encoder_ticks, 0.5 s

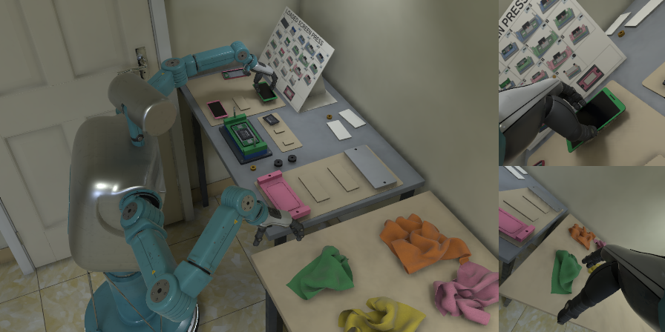R joints 140 84 -92 123 87 -86 39, 474 -370 194, 0 0 -100, 100 0 0, 96, tips 15 -12 123, 21 106 124, 4 106 125. L joints 106 59 -86 51 87 -56 0, 676 554 47, 0 1 -100, -99 -14 0, 47, tips 15 -16 125, 21 -77 126, 4 -80 125. Torso joints 154. Base. Camera 215 -1255 1318, 15 72 -68, 97 -23 -2
3643,3002,1005,3442,3040,1067,2489,96,15,-12,123,21,106,124,4,106,125,3250,2721,1070,2627,3042,1416,2046,47,15,-16,125,21,-77,126,4,-80,125,154,0,0,2048

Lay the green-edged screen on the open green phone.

3643,3002,1005,3443,3041,1067,2489,96,15,-12,123,21,106,124,4,106,125,3266,2764,1062,2744,2998,1400,2134,32,16,-26,123,21,-73,125,4,-76,124,154,0,0,2048
